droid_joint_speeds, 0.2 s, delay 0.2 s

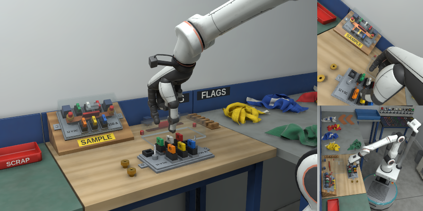R joints 45 -10 123 -21 37 7, 412 -357 122, -2 -1 -100, 60 -80 -1, 43, tips 21 23 176, 22 111 178, 9 62 100, -14 58 88, -31 57 78. Torso joints 402. Base. Camera 310 536 415, 12 -96 -26, -99 -12 -2

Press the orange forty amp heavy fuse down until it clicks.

[0.00, 0.06, 0.05, -0.02, -0.13, 0.09, 0.65, 0.000, 0.000, 0.000, 0.000, 0.000, 0.000, 0.000, 0.000, 0.005, 0.001, -0.001, 0.011, -0.002, 0.000, 0.006, 0.000, 0.000, 0.000, 0.00]
